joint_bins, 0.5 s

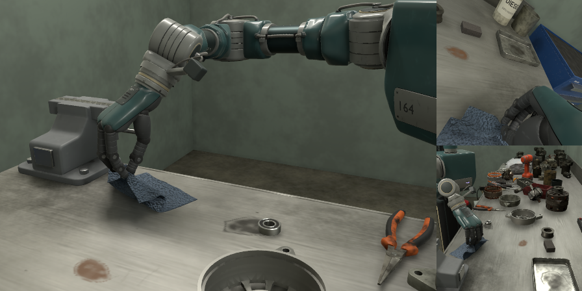R joints 82 61 -80 116 -119 67 -132, 545 -166 53, 0 1 -100, 98 21 0, 0, tips 16 44 121, 21 57 125, 4 54 124, -13 52 121, -28 54 109. Torso joints 649. Camera 627 507 327, -32 -89 -33, -94 34 0

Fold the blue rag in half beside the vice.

123 140 130 140 120 112 125 0 128 128 128 128 128 128 128 128 128 128 128 128 128 128 128 128
